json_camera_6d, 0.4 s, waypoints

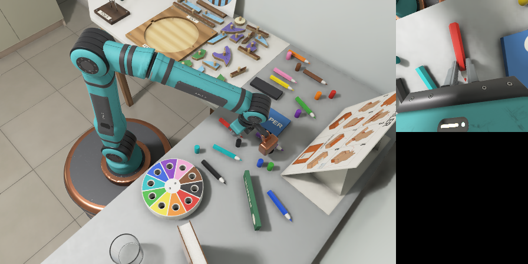R 151 -6 1199, -21 33 92, 72 -58 37, 19. Base. Camera 1027, -1 -54 -84
{"arm": {"position": [0.151, -0.006, 1.199], "rotation": [-0.657, -0.745, 0.116, 0.724, -0.580, 0.372], "gripper": 0.019}, "base": [0.000, 0.000, 0.000]}

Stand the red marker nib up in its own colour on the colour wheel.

{"arm": {"position": [0.141, -0.036, 1.145], "rotation": [-0.623, -0.740, 0.254, 0.765, -0.508, 0.395], "gripper": 0.013}, "base": [0.000, 0.000, 0.000]}
